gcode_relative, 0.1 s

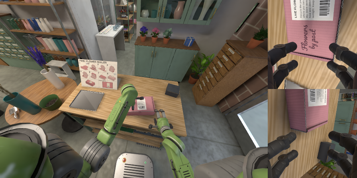R 398 -141 148, 81 10 -57, 57 7 82, 55, tips 18 -35 147, 18 36 147, -18 36 147, -18 -35 147. L 480 68 164, 34 4 -94, -93 -10 -34, 55, tips 19 36 147, 18 -35 147, -18 -35 147, -18 36 147. Base. Camera 107 7 770, 65 6 -76, 9 -100 0

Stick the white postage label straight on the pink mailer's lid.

T1 G91 G1 X0.0 Y0.0 Z0.0 A0.0 B0.0 C0.0 S54.4
T2 G91 G1 X-1.6 Y10.6 Z5.8 A0.1 B-1.4 C-0.1 S54.1
